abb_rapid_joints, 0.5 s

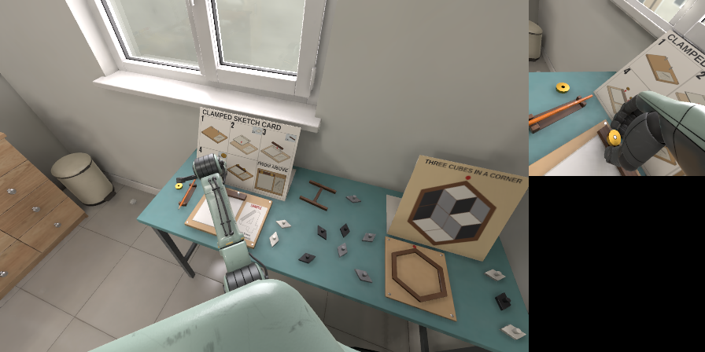R joints -90 30 88 -10 -82 14, 93 681 801, 1 0 -100, 27 96 0, 34, tips 19 29 149, 31 82 150, 8 83 150, -13 49 80. Torso joints 521. Base. Head 68 48. Camera 59 73 1500, 25 62 -74, 93 -37 0
MoveAbsJ [-90.4,30.5,87.5,-10.1,-82.4,13.9], vmax, fine, tool0;
g_MoveTo 34.1;
Set_thumb [19.4,29.4,148.7];
Set_index [30.5,82.4,149.7];
Set_middle [7.7,82.8,149.9];
Set_ring [-13.3,48.7,79.6];
Set_torso [521.3];
Set_base [0.0,0.0,0.0];
Set_head [68.0,48.0];

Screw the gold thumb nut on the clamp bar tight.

MoveAbsJ [-81.8,34.1,81.1,19.4,-83.3,-30.1], vmax, fine, tool0;
g_MoveTo 34.4;
Set_thumb [19.6,29.0,148.7];
Set_index [30.5,82.5,149.6];
Set_middle [7.7,82.4,149.8];
Set_ring [-13.3,48.8,79.8];
